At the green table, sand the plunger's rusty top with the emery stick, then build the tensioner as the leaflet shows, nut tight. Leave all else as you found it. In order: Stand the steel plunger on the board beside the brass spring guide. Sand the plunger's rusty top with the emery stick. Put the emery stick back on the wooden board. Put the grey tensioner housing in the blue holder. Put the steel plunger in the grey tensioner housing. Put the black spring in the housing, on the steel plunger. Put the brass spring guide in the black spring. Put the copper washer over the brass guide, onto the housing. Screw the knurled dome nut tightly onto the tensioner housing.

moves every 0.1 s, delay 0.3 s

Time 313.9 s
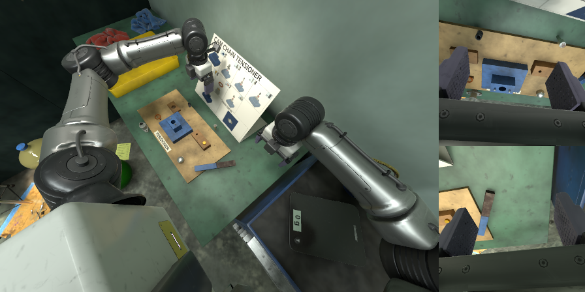C566 R541612298500600500563500422094e587574230 L480615374500600500563500422094e402579351

hold
B500496501
B500485504
B500470508
B499456512
B498446514
B498441516
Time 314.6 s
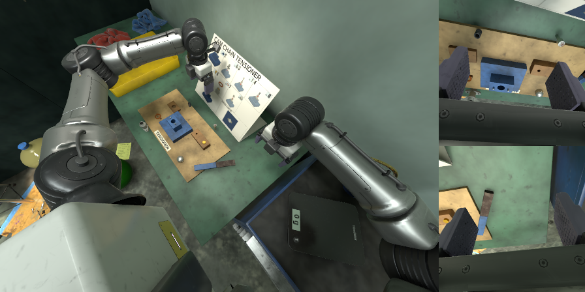C566 R546610298500600500563500422094e592572230 L485613374500600500563500422094e408577350

B498441516
B497445515
B497453513
B498465510
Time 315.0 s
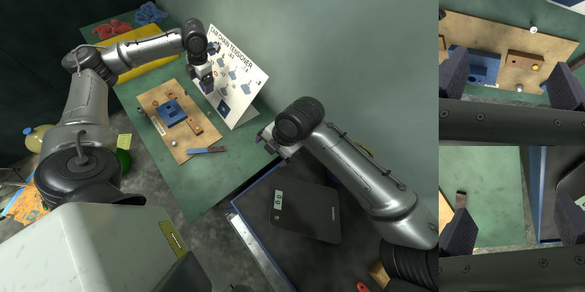C567 R546613289500600500564500423094e592575223 L484616365500600500564500423094e406580341

B498479506
B499492502
hold
hold
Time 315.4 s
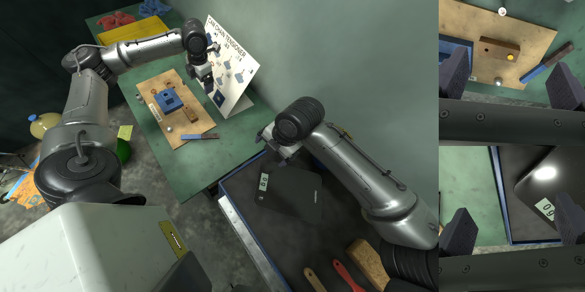C566 R541611294500600500564500423094e587572228 L479614369500600500564500423094e401577346

hold
hold
hold
hold
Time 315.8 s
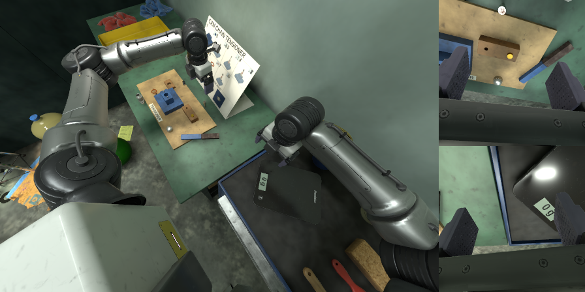C566 R540611296500600500563500423094e586572228 L478613371500600500563500423094e401577347

L500504501500501500460
L500510502500503500460
L500520505500505500460
L499529507500507500460
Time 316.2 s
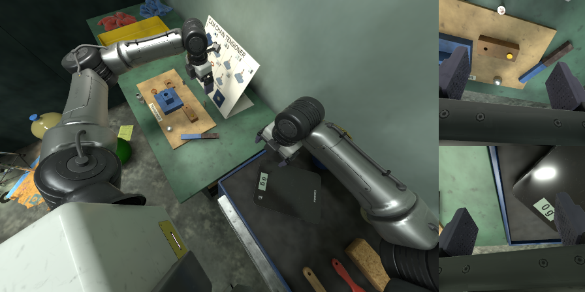C566 R540611296500600500563500423094e586572228 L478614371500600500563500422094e401577347

L499538509500510500460
L500543511500512500460
L500541510500511500467
L500533508500509500500
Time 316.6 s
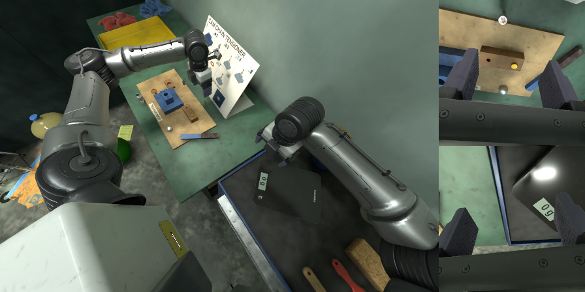C566 R540611296500600500563500423094e586572228 L478626374500600500555500416065e401580347

L500522506501506500500
L500514504501504500500
L499506502
hold
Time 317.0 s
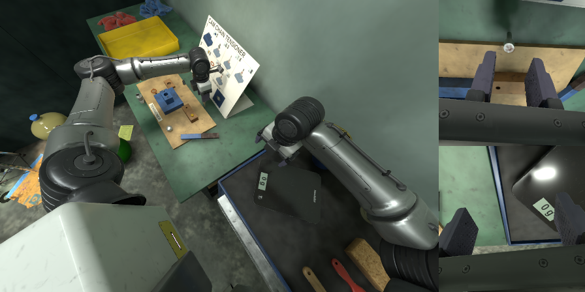C566 R540611296500600500563500423094e586572229 L478640378500600500542500409032e403585347

hold
hold
L500504500
L500508500
L500513499
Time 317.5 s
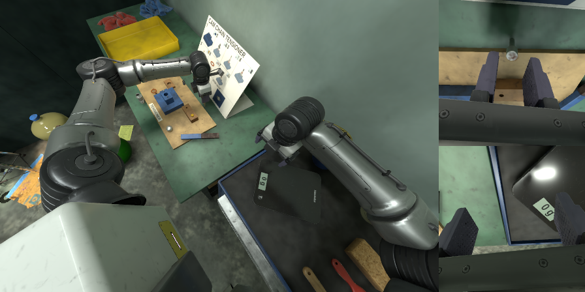C566 R540611296500600500563500423094e586572229 L478642378500600500541500409032e403585347

L500515499500500499500
L500514500
L500510500
L501506500
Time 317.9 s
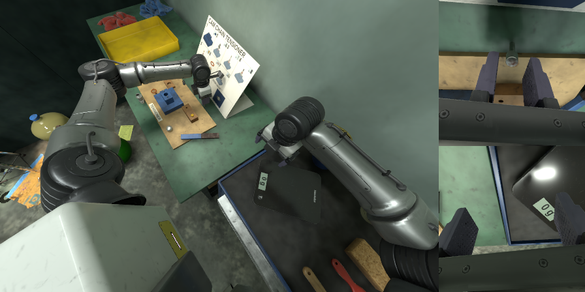C566 R540611296500600500563500423094e586572229 L478647378500600500541500409032e403587347

L500502500
hold
L500499500500500500480
hold
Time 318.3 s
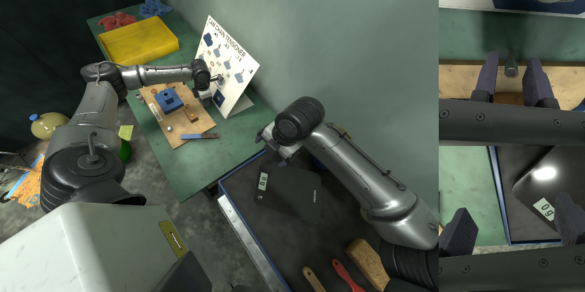C566 R540611295500600500563500423094e586572229 L478650378501600500541500409032e404588346

L500500500
hold
hold
hold
hold
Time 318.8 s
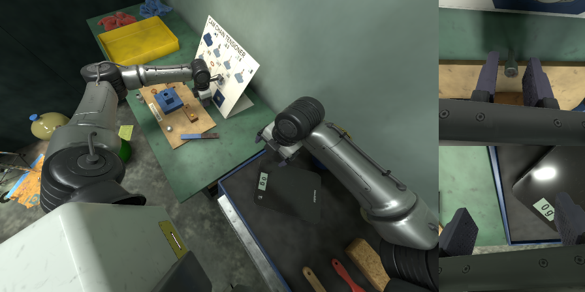C566 R540611296500600500563500423094e586572229 L478650378501600500541500409022e403588346

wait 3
L500495500
L498489499
L489484496
L478481491
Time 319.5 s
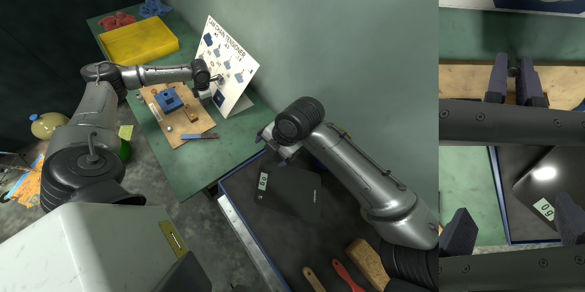C566 R540611295500600500563500423094e586572229 L477649378500600500541500409014e403588346

L466479486
L460480483
L461485484
L469492487
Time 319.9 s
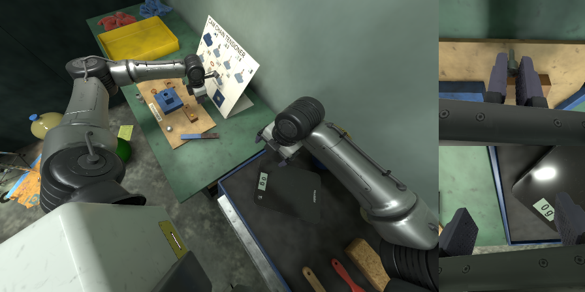C566 R540611296500600500563500423094e586572229 L469641374501600501541500409014e394579344

L482501492
L492508497
L499507499499500500500
hold
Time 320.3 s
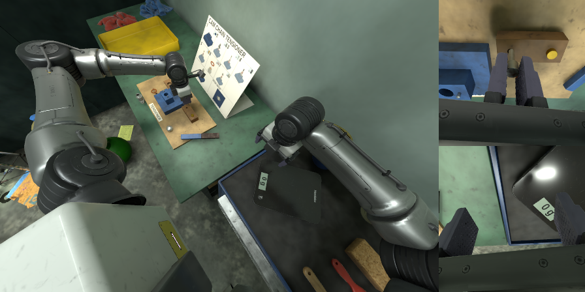C566 R540611295500600500563500423094e586572228 L456638369501600501541500409014e384567339

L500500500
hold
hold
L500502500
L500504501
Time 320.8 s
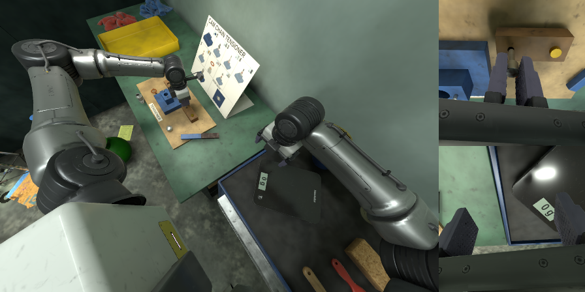C566 R540611296500600500563500423094e586572229 L455639369501600500541499409014e384567339

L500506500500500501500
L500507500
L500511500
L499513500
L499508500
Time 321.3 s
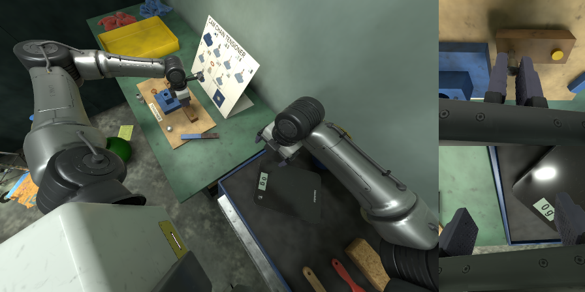C566 R540611296500600500563500423094e586572229 L455641369500600500541500409012e384569339

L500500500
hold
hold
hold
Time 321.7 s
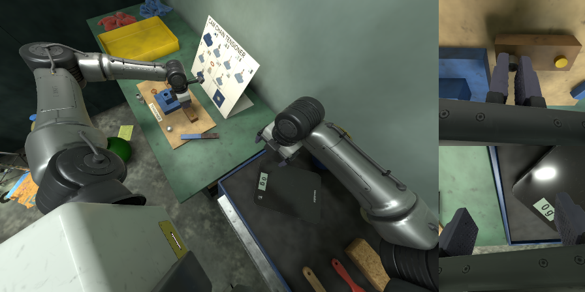C566 R540611296500600500563500423094e586572228 L455644369500600500541500409012e385570339

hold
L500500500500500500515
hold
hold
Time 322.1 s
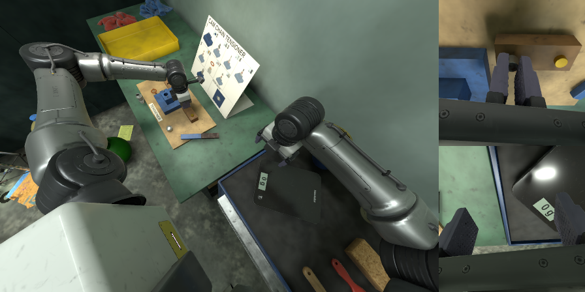C566 R540611296500600500563500423094e586572229 L455644369500600500541500409012e385570339

hold
hold
hold
L500495500
L500488499
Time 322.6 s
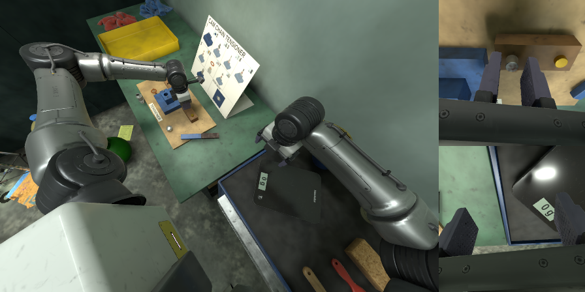C566 R540611296500600500563500423094e586572229 L455644369500600500541500409027e385570339

L500477500
L501471497500501501513
L506479481501505502500
L512493464503509503500
L515507454504511504500
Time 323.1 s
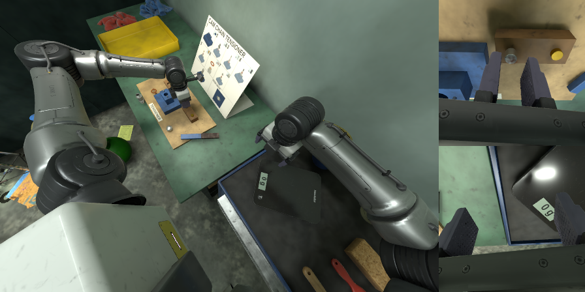C566 R540611295500600500563500423094e586572229 L455637369500600500541500409027e383566339

L517514451504512504500
L517516451504512504500
L516516453504511503500
L514514459503510503500
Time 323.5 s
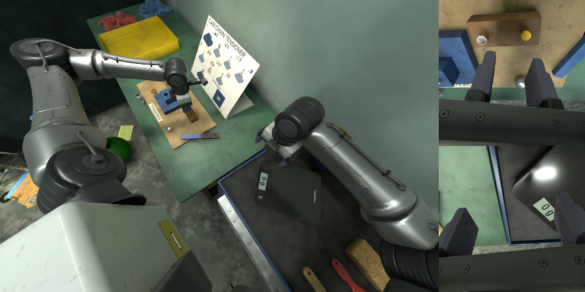C566 R540611295500600500563500423094e586572228 L461636353495600505528506404040e386570340

L511512466503508502500
L508508477502506502500
L505505486501504501500
L502502494
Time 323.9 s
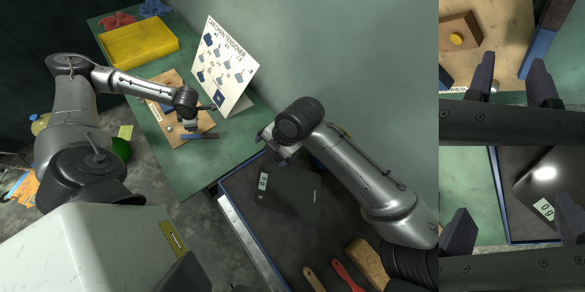C566 R540611295500600500563500423094e586572229 L467642334492599512512513402040e393582343

hold
hold
hold
L500505501
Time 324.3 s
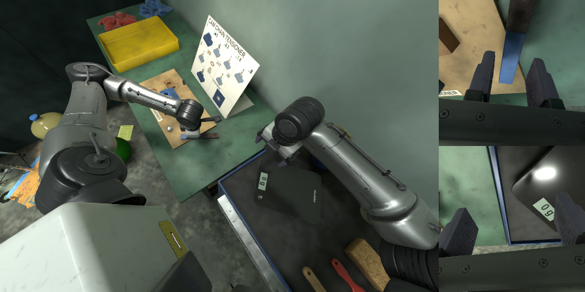C566 R540611296500600500563500423094e586572229 L469644329491599514507515401040e395586343

L499511502
L498517502
L498519502
L498517502
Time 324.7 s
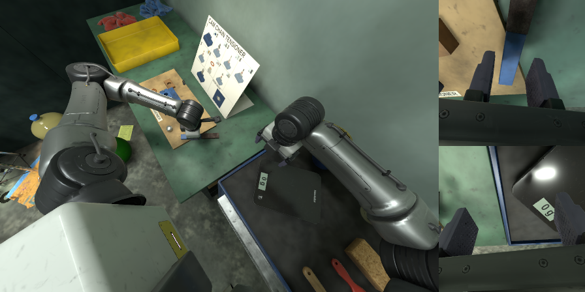C566 R540611296500600500563500423094e586572229 L469646329491599514508514401040e395586343

L499513502
L499507501
hold
hold
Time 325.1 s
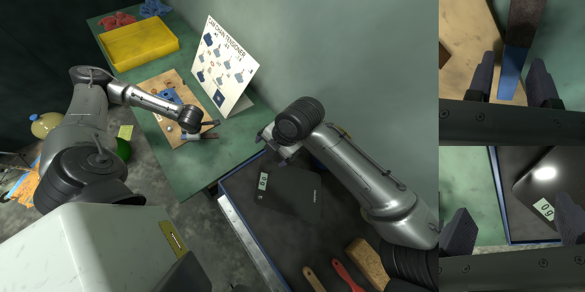C566 R540611296500600500563500423094e586572229 L468653330491599514508514401040e395588342

L501500500500500500474
hold
L500500500
hold
hold
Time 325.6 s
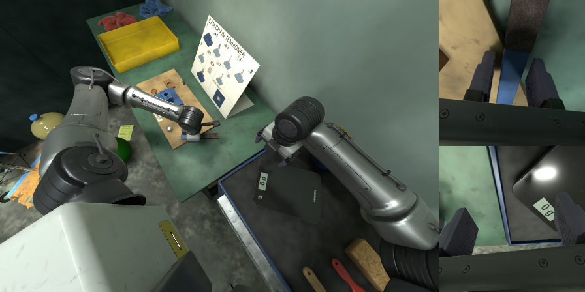C566 R540611296500600500563500423094e586572229 L468654330491599514508514401039e395589342

hold
hold
hold
L500496500
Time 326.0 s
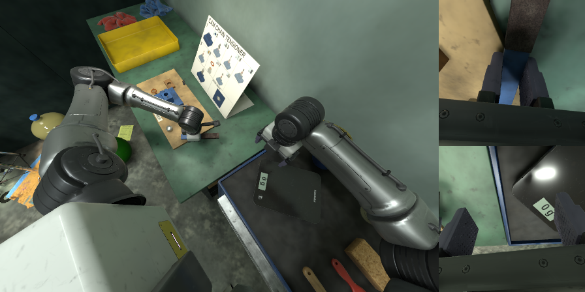C566 R540611296500600500563500423094e586572229 L468654330491599514508514401023e395589342

L500491500500499500500
L495486506499497500500
L488483513498494499500
L478483523497490498500
L471486531496488497500
L468487535496487496500
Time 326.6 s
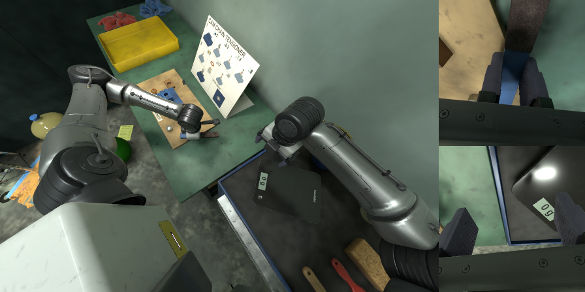C566 R540611295500600500563500423094e586572229 L467649332491599512511513401023e392583342

L468486536496486496500
L468486536497485496500
L469488534497486496500
L474494528498489497500e488479488
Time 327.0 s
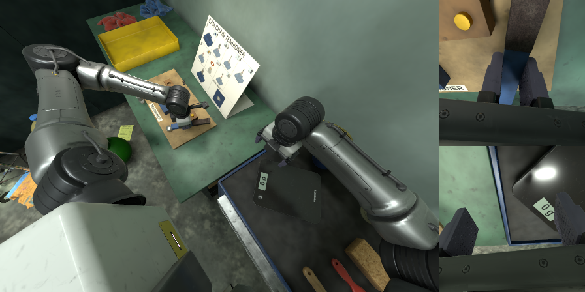C566 R540611296500600500563500423094e586572228 L455643345494600505529507404023e381563337

L480499522499491497500
L489505512499495498500
L496508505
L500506501
